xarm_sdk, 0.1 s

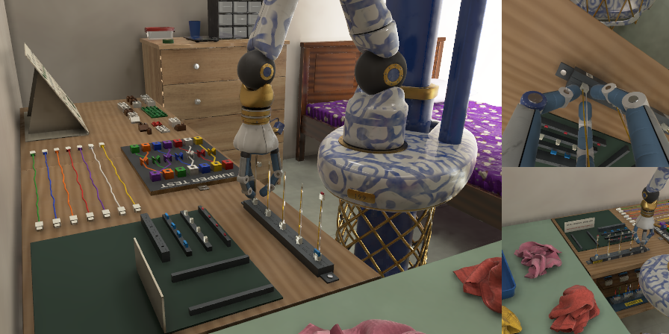R 330 -158 47, 1 1 -100, 53 85 1, 15, tips 0 -16 146, 13 8 146, -14 8 146. Camera 1073 298 430, -79 -50 -36, -54 84 1
arm.set_servo_cartesian([330.4, -157.9, 46.8, 179.2, 0.0, 148.3])
arm.set_gripper_position(92)
arm.move_thumb(0.0, -15.6, 146.1)
arm.move_index(13.4, 8.3, 146.2)
arm.move_middle(-13.7, 7.7, 146.4)

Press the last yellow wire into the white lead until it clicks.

arm.set_servo_cartesian([332.2, -160.6, 41.6, 180.0, 0.0, 148.4])
arm.set_gripper_position(94)
arm.move_thumb(0.0, -15.8, 146.1)
arm.move_index(13.6, 8.5, 146.2)
arm.move_middle(-13.5, 8.4, 146.4)
